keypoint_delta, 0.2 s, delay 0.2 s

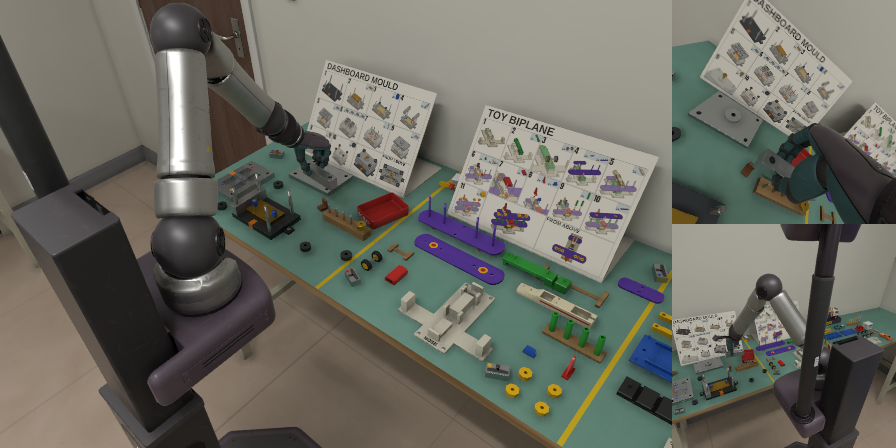R -121 785 1210, 2 100 2, 73 -3 68, 18, tips 15 31 124, 23 64 125, 7 64 125, -10 43 56, -22 42 51. Base. Camera 941, -5 63 78, 100 8 0

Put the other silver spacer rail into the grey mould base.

R458501490507500520498501469t503526490i498488496m499489495r500500501l500500500
